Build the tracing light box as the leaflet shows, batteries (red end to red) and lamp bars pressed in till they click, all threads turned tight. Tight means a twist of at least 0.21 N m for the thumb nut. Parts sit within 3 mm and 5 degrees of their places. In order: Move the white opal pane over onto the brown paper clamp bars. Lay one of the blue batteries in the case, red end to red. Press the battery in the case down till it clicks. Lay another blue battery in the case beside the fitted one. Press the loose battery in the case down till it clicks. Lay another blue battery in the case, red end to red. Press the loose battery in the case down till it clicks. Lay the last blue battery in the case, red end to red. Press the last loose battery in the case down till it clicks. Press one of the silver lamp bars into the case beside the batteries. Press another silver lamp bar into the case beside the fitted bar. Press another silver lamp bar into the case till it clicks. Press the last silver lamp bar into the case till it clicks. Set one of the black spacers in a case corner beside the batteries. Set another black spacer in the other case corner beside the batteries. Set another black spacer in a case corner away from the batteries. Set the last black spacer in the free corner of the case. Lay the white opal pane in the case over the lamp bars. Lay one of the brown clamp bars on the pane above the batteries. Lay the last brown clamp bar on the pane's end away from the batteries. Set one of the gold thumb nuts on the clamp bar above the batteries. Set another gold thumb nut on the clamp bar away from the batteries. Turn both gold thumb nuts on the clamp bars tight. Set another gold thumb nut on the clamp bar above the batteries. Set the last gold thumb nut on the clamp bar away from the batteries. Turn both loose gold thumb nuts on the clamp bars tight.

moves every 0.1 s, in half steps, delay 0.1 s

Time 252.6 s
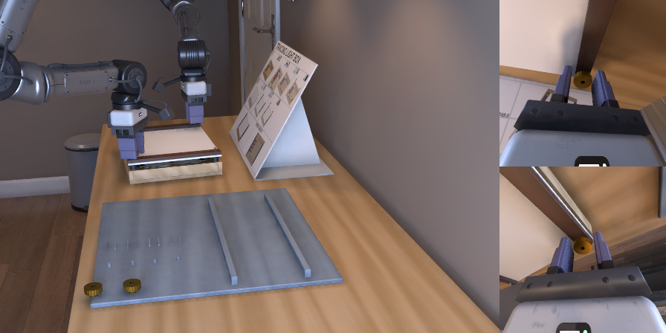C518 R430612624501600500489500401036e376551564 L460612703500600500464500593036e445530774

R500500500500396500500 L500500500500398500500
R500500500500394500500 L500500500500398500500
R500500500501396502500 L499500498499398498500
R500500500501396502500 L500500500500398500500
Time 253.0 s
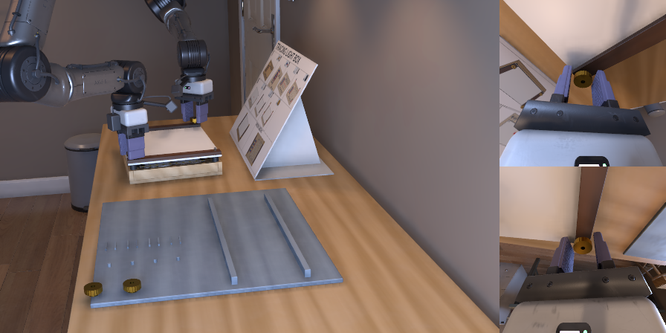C518 R430612624500600500568500427036e397550551 L460612703500600500406500535036e433538775

R500500500500394500500 L500500500500398500500e464528493
R500500500500394500500 L500500500500398500500
R501500502500394500500 L500500500502396499500
R500500500500396500500 L500502500500398500500
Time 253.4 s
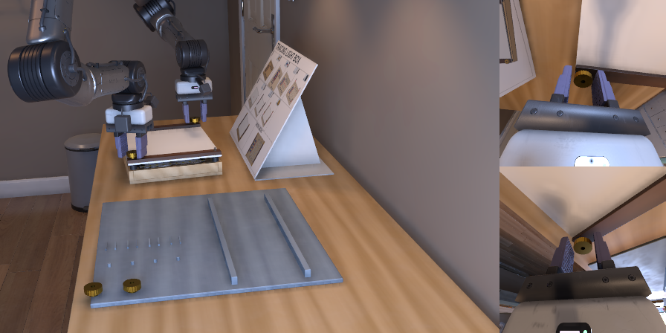C518 R430612624500600500599500487036e409549547 L460612703500600500405500470036e427543774

R500500500500396500500 L499502498500398500500
R500500500498394501500 L500500500500398500500
R500500500498394501500 L500500500500398500500
R500500500500394500500 L500500500500398500500e458526477
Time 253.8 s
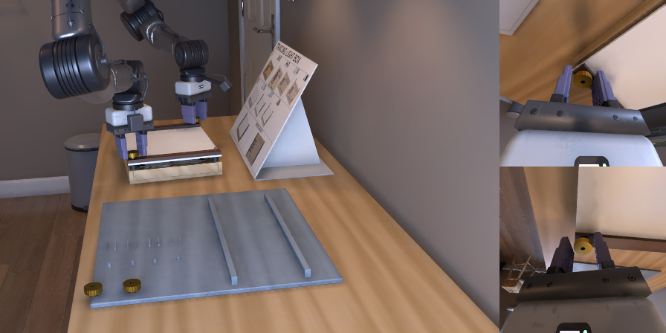C518 R430612624500600500574500567036e426546545 L460612703500600500459500409036e414551769

R500500500501396502500 L500500500500398500500
R500500500500396500500 L502500499500398500500
R502500499500394500500 L499500498500398500500
R500500500500394500500 L499500498502398499500
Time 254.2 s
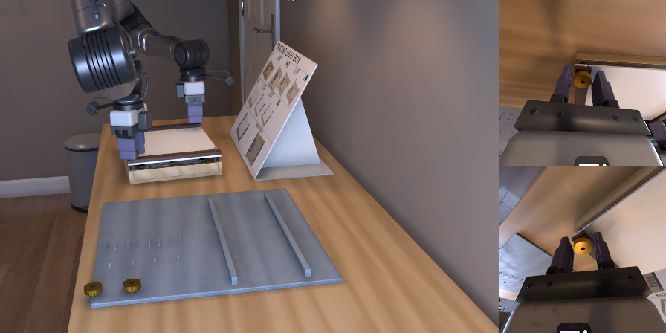C518 R430612624500600500516500599036e435544546 L460612703500600500524500403036e408555765

R500500500500396500500 L500500500502398499500e455524457
R500500500500402500500 L500500500500404500500
R501500502500438500500 L500500500500440500500
R501500502498476501500 L500500500500478500500
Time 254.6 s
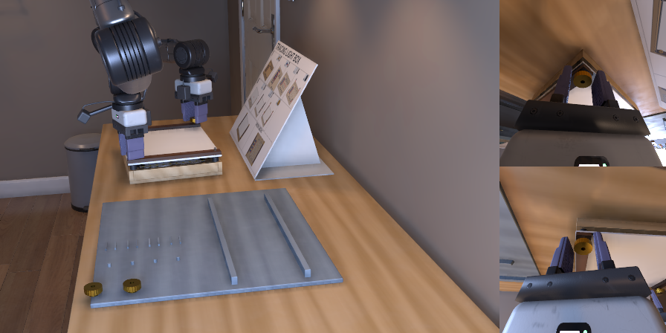C518 R430612624501600500444500583036e448541548 L460612702500600500582500443036e396561754

hold
R498500501500500500464 L498500501500500500464
hold
hold
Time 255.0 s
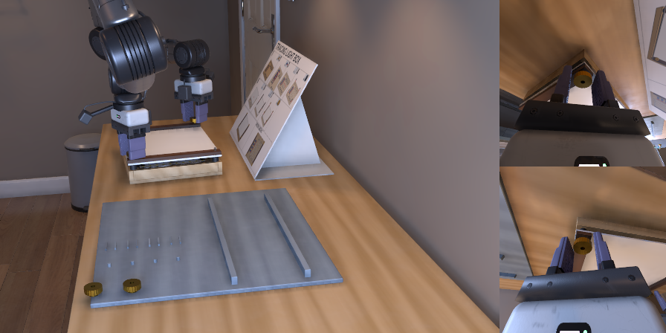C518 R430612624500600500443500582036e448541549 L460612703500600500583500445035e396561754

hold
hold
hold
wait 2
R500500500501544502500 L501500502500542500500
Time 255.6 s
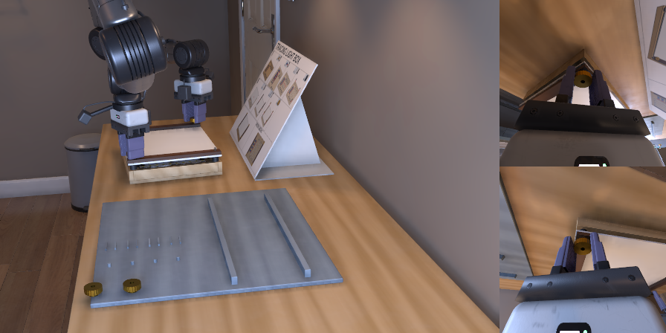C518 R430612624500600500443500582027e448541549 L460612703500600500583500444027e396561754

R500500500501588502500 L501500502500584500500
R500500500500606500500 L501500502500602500500e553472550
R500500500500604500500 L501500502500602500500
R500500500500606500500 L503500500500604500500
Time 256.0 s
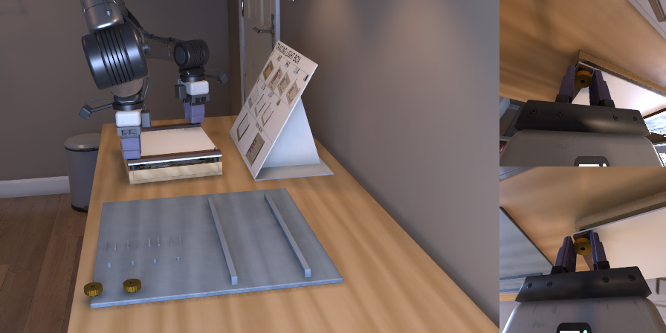C518 R430612624500600500509500600027e438543546 L460612703500600500531500405027e405556763

R500498500500606500500 L503500500500604500500
R500498500500606500500 L502500499500604500500
R500498500500606500500 L502500499500604500500
R500498500500604500500 L502500499500604500500e550468527
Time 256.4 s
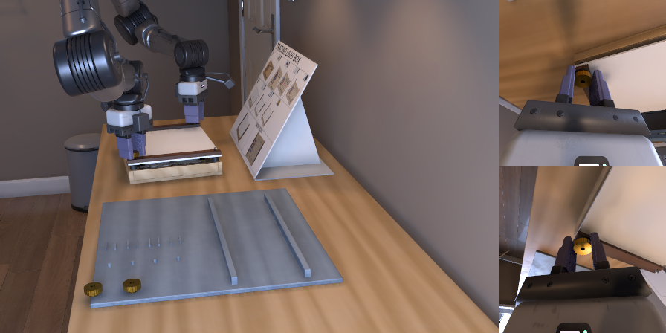C518 R430612624500600500569500572027e429545545 L460612703500600500466500406027e413552768

R500498500500604500500 L502500499500602500500
R500498500500606500500 L502500499500602500500
R500498500500606500500 L502500499499602498500
R499498498500606500500 L502500499500604500500
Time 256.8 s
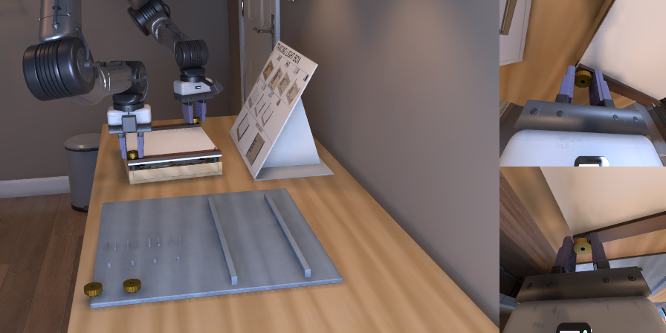C518 R430612624500600500600500503027e416548546 L460612703500600500411500454027e422546772

R499498498500606500500 L502500499500604500500
R499498498500606500500 L502500499500602500500
R499498498500606500500e429508526 L500500500500602500500
R499498498500604500500 L500500500500602500500
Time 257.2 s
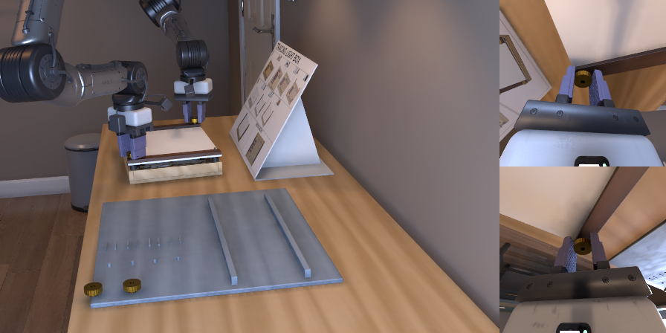C518 R430612624500600500573500432027e401550549 L460612703500600500404500528027e431540775

R499498498500604500500 L500500500500602500500e548464503
R499498498500606500500 L500500500500602500500
R500498500500606500500 L500500500500602500500
R498498501500606500500 L500500500500604500500
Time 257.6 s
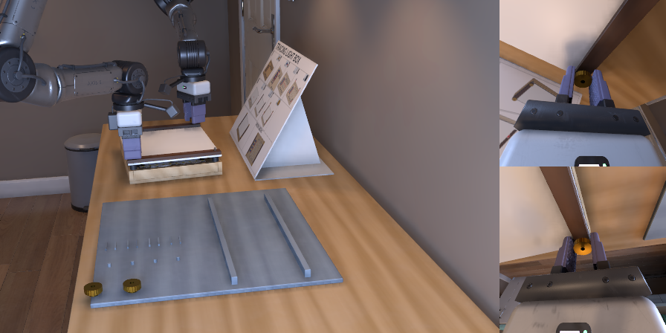C518 R430612624500600500505500400027e385551557 L460612703500600500449500586027e441533775

R498498501500604500500 L500500500500602500500
R498498501500604500500e425496583 L500500500500602500500
R498498501500606500500 L500500500500602500500
R500498500500606500500 L500500500500602500500
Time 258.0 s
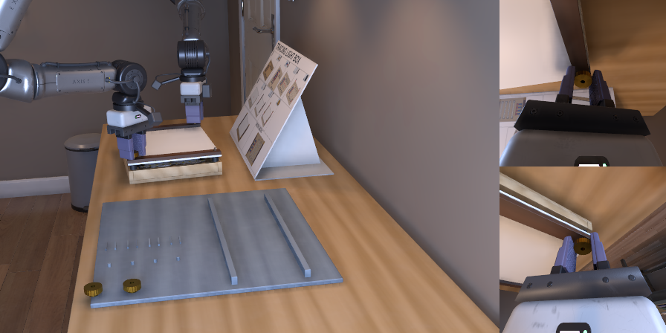C518 R430612624500600500427500432027e364550579 L460612703500600500530500595027e453524772

R500498500500606500500e442488610 L500500500500602500500
R501498502500606500500 L500500500500604500500
R501498502500598500510 L500500500500596500510
R500498500500562500509e481490572 L500500500500562500509
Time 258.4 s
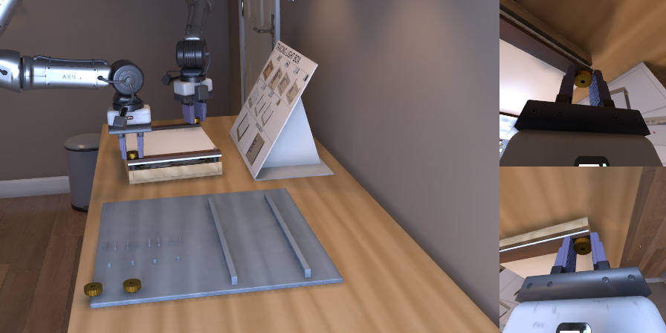C518 R430612624500600500400500501027e353547603 L460612702500600500586500550027e462516767

R500498500500522500500
L499498498
R501498502500500500500
hold
